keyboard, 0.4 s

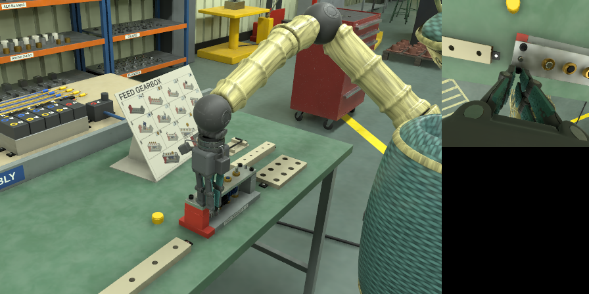R -3 592 922, 0 100 0, 66 0 75, 12. Base. Camera 1527, 2 44 90, 100 -4 0

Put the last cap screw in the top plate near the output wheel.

> a12 f1 s6 e42 x11
